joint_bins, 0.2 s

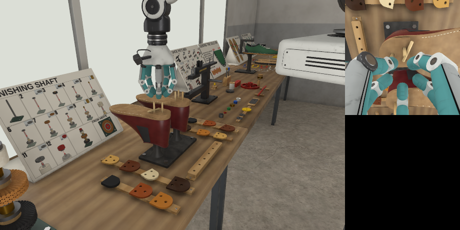R joints -35 37 104 0 38 71, 493 308 240, 1 1 -100, 81 -59 0, 32, tips 0 -24 147, 23 -7 147, 14 19 146, -14 19 147, -23 -7 147. Torso joints 836. Camera -109 771 464, 70 -61 -37, -66 -75 -1

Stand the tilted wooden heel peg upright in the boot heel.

130 129 130 127 125 175 53 128 128 128 128 128 128 128 128 128 128 128 128 128 128 128 128
